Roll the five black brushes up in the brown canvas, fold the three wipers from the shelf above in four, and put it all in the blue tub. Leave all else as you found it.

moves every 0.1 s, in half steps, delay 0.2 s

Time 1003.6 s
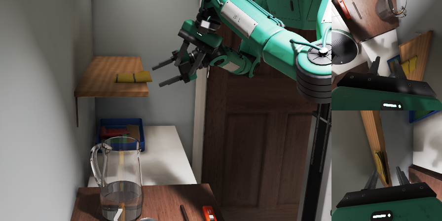C517 R494564553409540490540592504053e590565636 L516549507461591517415458533040e581531422

R474498499500500502500
R478498499
R484498500500500500495
R490498501
R494498501500500500487
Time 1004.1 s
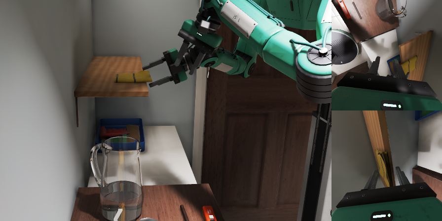C517 R486564552408537490537593504053e585564634 L516549507461591517415458533040e581531422

hold
R500494502500500502490
hold
R498492502498500502491
R500494502
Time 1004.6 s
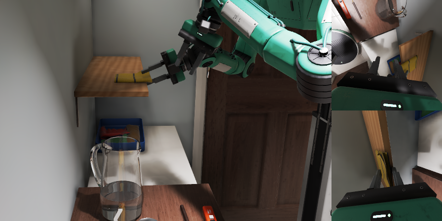C517 R484565552408538490538592505031e584564634 L516548507461591517415458533040e581531422

R500492502500500504491
hold
R500494502
hold
hold
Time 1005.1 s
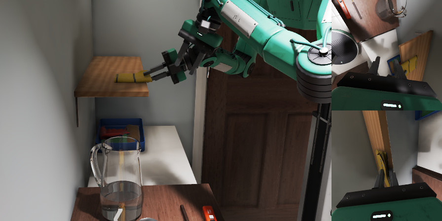C517 R485564552408538490538593505014e584564634 L516548507461591517415458533040e581531422

R502496502
hold
hold
R502498502500500500496
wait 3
R500496502500502502497
hold
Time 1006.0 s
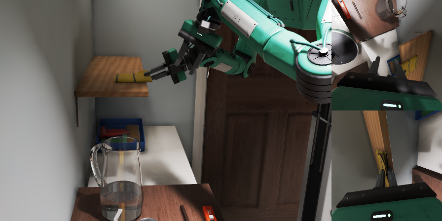C517 R485564552408538490537593505011e584564634 L516548507461591517415458533040e581531422

R500498500498500500497
hold
hold
hold
hold
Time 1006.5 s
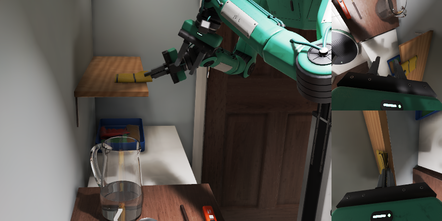C517 R485564552408538490537593504004e584564634 L516548507461591517415458533040e581531422

R500500502500500500505
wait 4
R504494500
R508488501500500498500
R512480501500500496500
R518474504501500494500
R524468505501500492500
R528462505501500492500
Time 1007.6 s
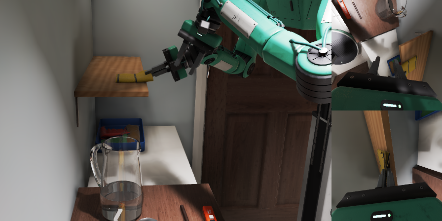C517 R486562552408539490539592504004e584564634 L516549507461591517415458533040e581531422

R527462509501500492500
R529464511501500492500
R531466514501500492500
R532468516501500492500
R530474520501500492500
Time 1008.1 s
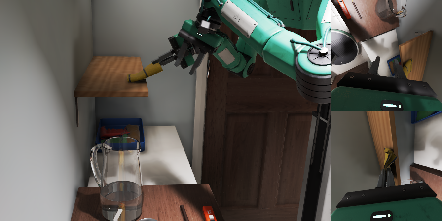C517 R493552554412546490546589505004e584564633 L516549507461591517415458533040e581531422

R527482523501502494500
R523490527501502494500
R520496533500500496500
R516506536500500496500
R514512538500500496500
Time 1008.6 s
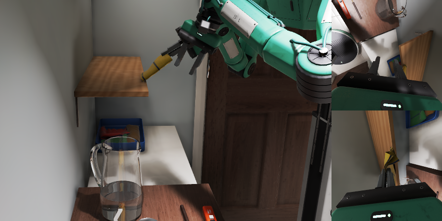C517 R500547559415552491552585505004e585564635 L516549507461591517415458533040e581531422

R511516540
R511520542500500498500
R509520541500500498500
R509520539500500496500
R508518535
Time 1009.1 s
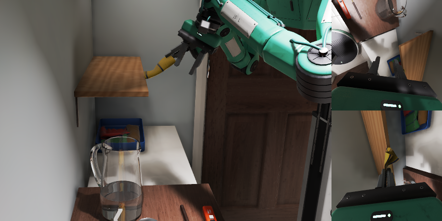C517 R503550569417555491554584506004e591562646 L516548507461591517415458533040e581531422

R507514529500500498500
R506508521
R506506515
R505504509
hold
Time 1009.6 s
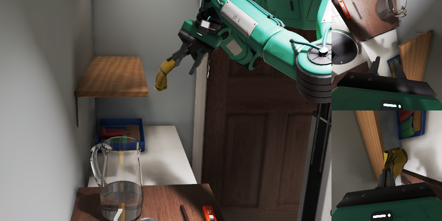C517 R505555578418557491556582506004e596559655 L516548507461591517415458533040e581531422

hold
hold
hold
R502498500
hold
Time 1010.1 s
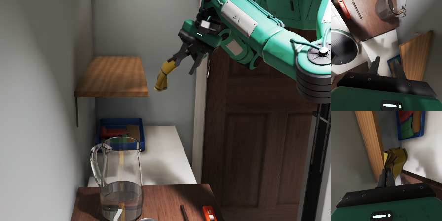C517 R505556579418557491556582506004e597559656 L516548507461591517415458533040e581531422

hold
hold
hold
hold
hold
